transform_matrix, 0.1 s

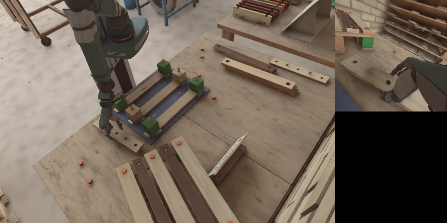R 172 -475 888, 35 -10 -93, -28 -96 0, 32, tips 16 14 124, 15 79 126, 7 44 64. Base. Camera 676 -930 1738, -27 57 -77, 95 29 -12
matrix: 0.896 -0.276 0.349 0.172 -0.257 -0.961 -0.100 -0.475 0.363 0.000 -0.932 0.888; gripper: 0.032; thumb: 0.016 0.014 0.124; index: 0.015 0.079 0.126; middle: 0.007 0.044 0.064
base: 0.000 0.000 0.000

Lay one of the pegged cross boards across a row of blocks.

matrix: 0.896 -0.275 0.349 0.172 -0.257 -0.961 -0.100 -0.475 0.363 -0.001 -0.932 0.933; gripper: 0.018; thumb: 0.017 0.037 0.121; index: 0.017 0.058 0.122; middle: 0.007 0.045 0.063
